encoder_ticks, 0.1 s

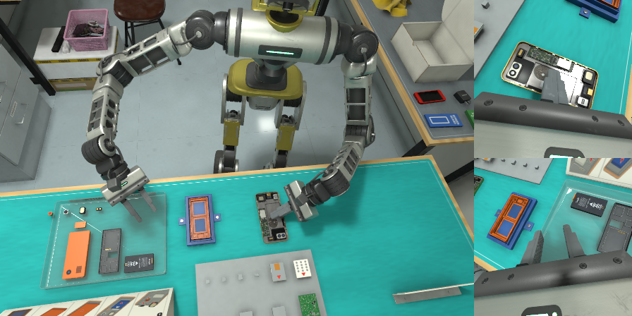R joints 25 63 -22 93 -87 58 -39, 516 -332 80, 51 51 -69, 71 -71 0, 36. L joints 24 20 -28 102 -124 73 -34, 472 41 17, 28 -66 -70, -92 -38 0, 0. Torso joints 368. Base. Camera 738 -104 840, -48 2 -88, -7 100 6
2334,2767,1793,3111,1056,2706,1609,36,2317,2281,1731,3206,634,2883,1664,0,368,0,0,2048

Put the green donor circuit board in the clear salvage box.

2388,2715,1752,3118,1056,2766,1564,31,2315,2279,1725,3196,629,2885,1663,0,367,0,0,2048
